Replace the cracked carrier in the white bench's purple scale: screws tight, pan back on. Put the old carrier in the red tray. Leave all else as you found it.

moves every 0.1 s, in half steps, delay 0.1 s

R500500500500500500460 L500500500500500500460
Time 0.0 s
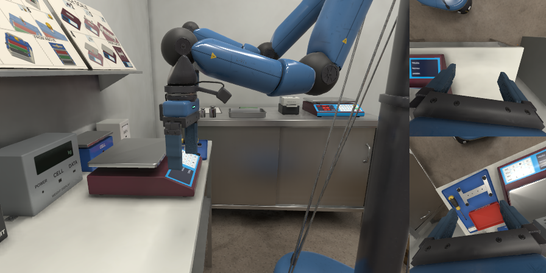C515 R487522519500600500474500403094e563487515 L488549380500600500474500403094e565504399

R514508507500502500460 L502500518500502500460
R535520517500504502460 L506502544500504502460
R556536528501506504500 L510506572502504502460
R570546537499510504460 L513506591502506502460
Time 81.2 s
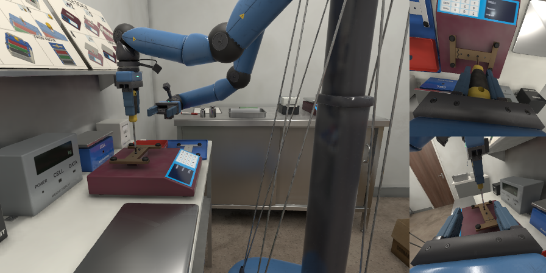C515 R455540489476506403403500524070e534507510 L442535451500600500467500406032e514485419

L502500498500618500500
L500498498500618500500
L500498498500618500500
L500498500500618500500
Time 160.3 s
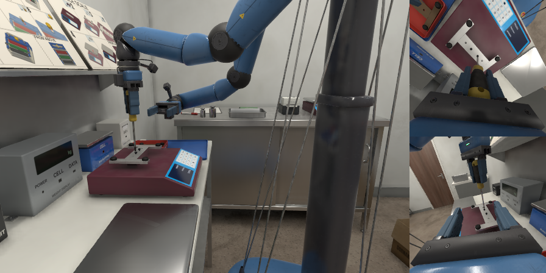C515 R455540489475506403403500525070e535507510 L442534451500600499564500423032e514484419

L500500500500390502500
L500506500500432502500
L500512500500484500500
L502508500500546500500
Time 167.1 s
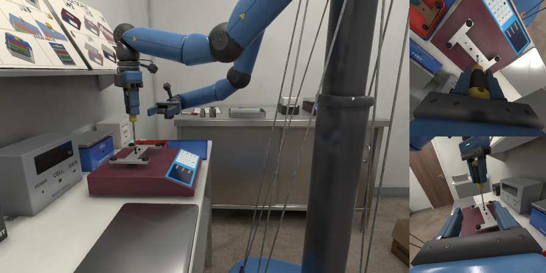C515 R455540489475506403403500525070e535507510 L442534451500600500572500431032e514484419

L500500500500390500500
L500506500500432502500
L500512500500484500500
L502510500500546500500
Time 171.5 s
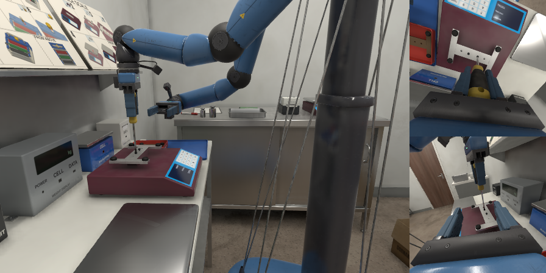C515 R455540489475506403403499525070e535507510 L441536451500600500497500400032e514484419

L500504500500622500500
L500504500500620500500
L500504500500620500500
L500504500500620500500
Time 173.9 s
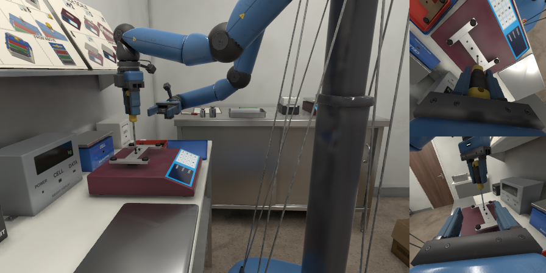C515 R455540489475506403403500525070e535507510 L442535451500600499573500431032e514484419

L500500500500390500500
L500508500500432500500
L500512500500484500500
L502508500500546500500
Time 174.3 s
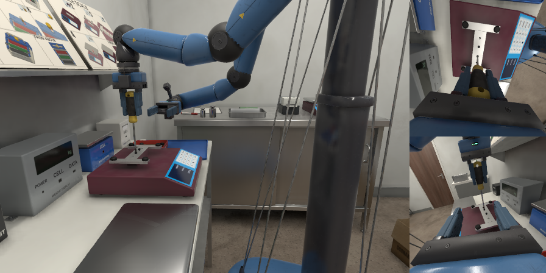C515 R455540489475506403403500525070e535507510 L441536451500600500599500487032e514484419

L502506500500594500500
L502506498500614500500
L500504498500620500500
L500504498500620500500
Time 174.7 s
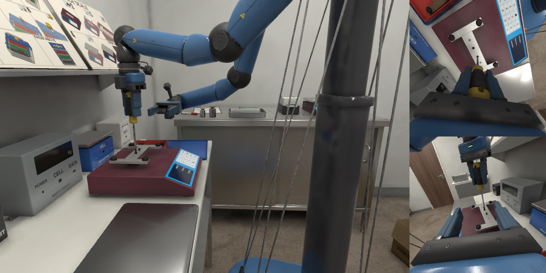C515 R455540489475506403403499525070e535507510 L442536451500600500569500427032e514484419

L500506498500620500500
L500504498500620500500
L500504498500620500500
L500504500500620500500
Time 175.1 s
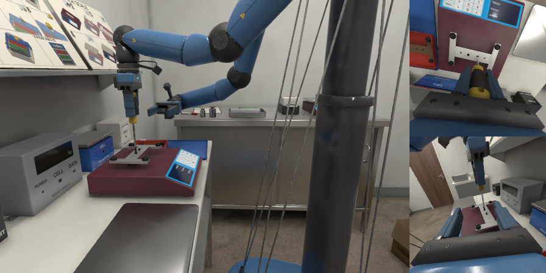C515 R455540489475506403403499525070e535507510 L441536451500600500486500401032e514484419

L500506500500620500500
L500504500500620500500
L500504500500620500500
L500504500500620500500
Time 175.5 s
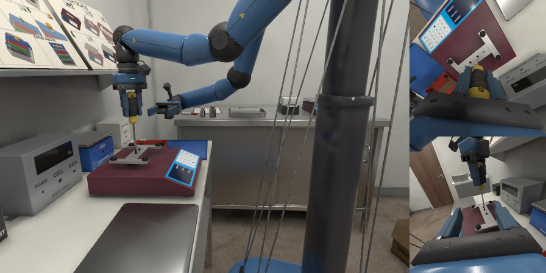C515 R455540489475506403403499525070e535507510 L441536451500600500414500449032e514484419

L500504500500612500500
L500498500500570500500
L500492500500518500500
L500490500500456500500
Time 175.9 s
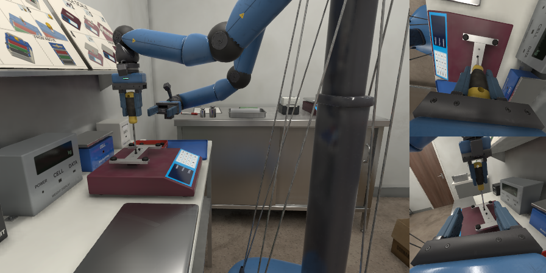C515 R455540489475506403403500525070e535507510 L441535451500600500400500509032e514484419

L500492500500406502500
L502496500500386502500
L502500500500384500500
L502500500500384500500
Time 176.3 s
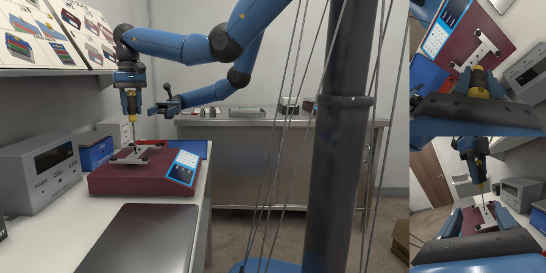C515 R455540489475506403403500525070e535507510 L441535451500600500417500445032e514485419

L500500500500382500500
L502500500500382500500
L502498500500382500500
L502498502500382500500
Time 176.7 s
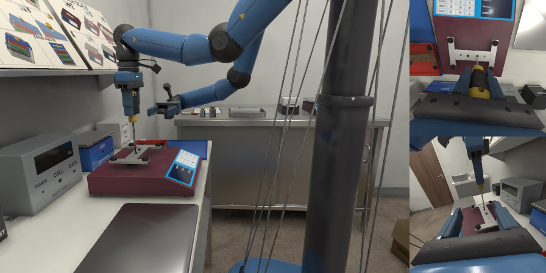C515 R455540489475506403403500525070e535507510 L441535451500600499491499400032e514484419

L500498502500382500500
L500498500500382500500
L500500500500382502500
L500500500500384502500
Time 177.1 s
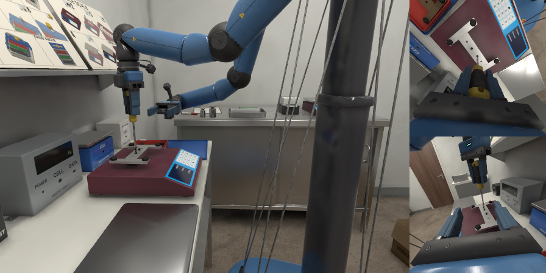C515 R455540489475506403403500525070e535507510 L441535451500600499573499431032e514484419

L500500500500392500500
L500506500500432500500
L500512500500484500500
L502508500500546500500
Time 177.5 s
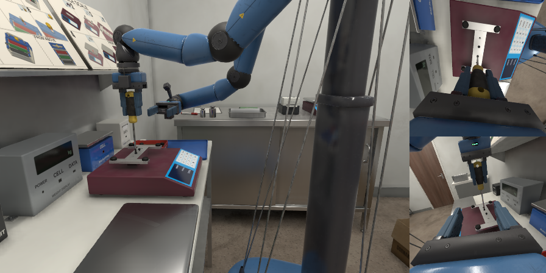C515 R455540489475506403403500525070e535507510 L441536451500600500599500487032e514484419

L502504500500594500500
L502504498500614500500
L500504498500620500500
L500504498500620500500
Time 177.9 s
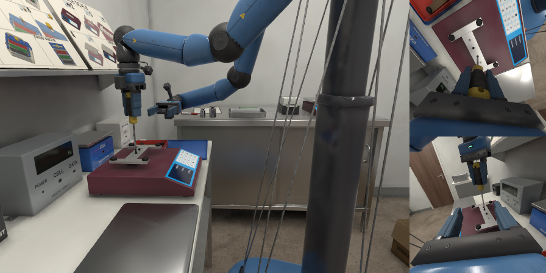C515 R455540489475506403403499525070e535507510 L441536451500600500560500420032e514484419

L500506498500620500500
L500504498500620500500
L500504500500620500500
L500504500500620500500
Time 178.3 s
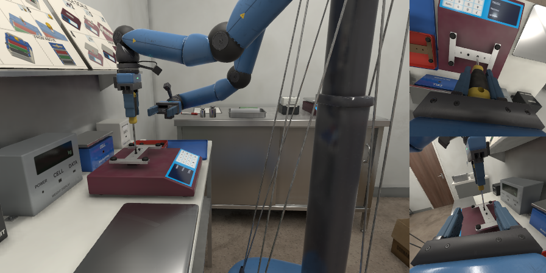C515 R455540489475506403403499525070e535507510 L441536451500600500475500403032e514484419

L500504500500620500500
L500504500500620500500
L500504500500620500500
L500504500500620500500
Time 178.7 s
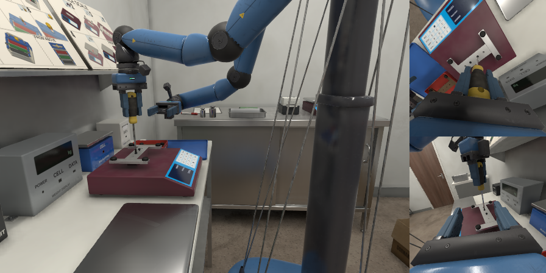C515 R455540489475506403403499525070e535507510 L441536451500600500414500450032e514484419

L500504500500612500500
L500504500500570500500
L500504500500526502500
hold
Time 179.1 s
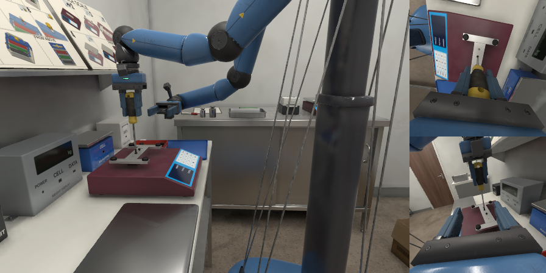C515 R455540489475506403403499525070e535507510 L441536451500600500401500511032e514484419

hold
L500498500
L500490500500494500500
L500490500500452500500
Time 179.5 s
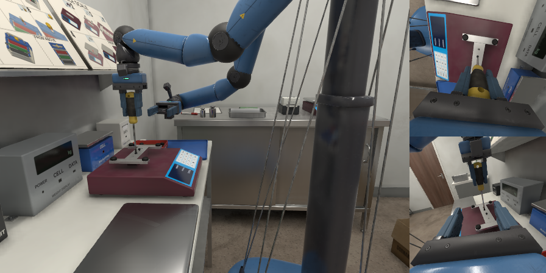C515 R455540489475506403403500525070e535507510 L441536451500600500401500511032e514484419

L500494500500406500500
L502498500500386500500
L502498500500382500500
L502500500500382500500
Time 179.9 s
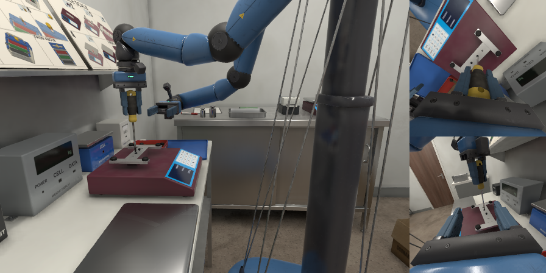C515 R455540489475506403403500525070e535507510 L441535451500600500417500445032e514484419

L500500500500384500500
L500500500500384500500
L500498500500382500500
L502498500500382500500
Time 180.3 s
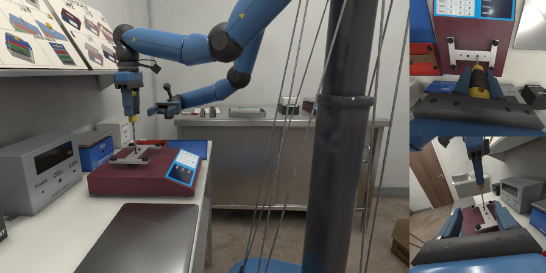C515 R455540489475506403403500525070e535507510 L441535451500600500491500400032e514484419

L502498500500382500500
L502500500500382502500
L500500502500382502500
L500498502500382500500
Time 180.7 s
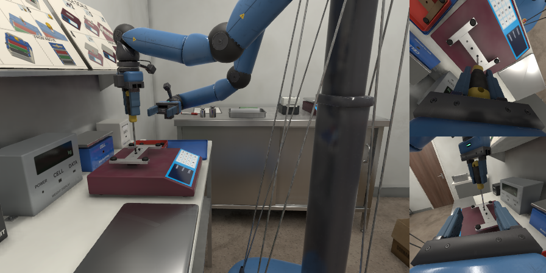C515 R455540489475506403403500525070e535507510 L442535451500600500573500431032e514484419

L500498500500390500500
L500506500500432500500
L500512500500486500500
L500508500500546500500
